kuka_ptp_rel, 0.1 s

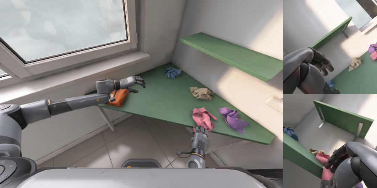R joints -36 52 -36 105 -88 -71 138, 334 -353 781, 68 -36 -63, 56 -30 78, 26, tips 17 24 124, 25 66 125, 6 66 125, -14 66 121. L joints 46 63 -73 105 8 19 54, 546 10 955, 22 -63 -75, -25 70 -67, 42, tips 16 -18 123, 26 -76 125, 6 -76 124, -15 -76 121. Torso joints 657. Base. Head 0 50. Camera 127 0 1407, 64 0 -77, 0 -100 0

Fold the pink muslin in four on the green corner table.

R: PTP_REL {A1 0.16, A2 -0.06, A3 0.00, A4 -0.24, A5 -0.33, A6 -0.26, A7 0.20}
R: GRIP(16.9)
R: SET_thumb({thumb_x 0.1, thumb_y 1.5, thumb_z 0.0})
R: SET_index({index_x -0.1, index_y -1.7, index_z 0.0})
R: SET_middle({middle_x 0.0, middle_y -2.0, middle_z 0.0})
R: SET_ring({ring_x 0.1, ring_y -1.5, ring_z 0.0})
L: GRIP(42.0)
